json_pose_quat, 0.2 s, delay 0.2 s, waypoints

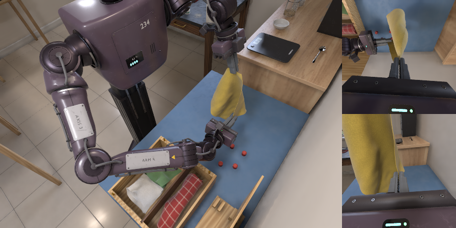R 430 165 197, -10 98 -18, 99 10 0, 2. L 369 208 391, 33 3 -94, 0 100 4, 2. Base. Camera 651 -292 901, -48 34 -80, 69 72 -10
{"right": {"position": [0.430, 0.165, 0.197], "rotation": [0.476, -0.514, -0.570, -0.429], "gripper": 0.002}, "left": {"position": [0.369, 0.208, 0.391], "rotation": [0.170, 0.003, 0.985, 0.018], "gripper": 0.002}, "base": [0.000, 0.000, 0.000]}

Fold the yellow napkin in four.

{"right": {"position": [0.434, 0.154, 0.202], "rotation": [0.449, -0.534, -0.591, -0.405], "gripper": 0.000}, "left": {"position": [0.368, 0.213, 0.385], "rotation": [0.161, 0.054, 0.985, 0.016], "gripper": 0.004}}
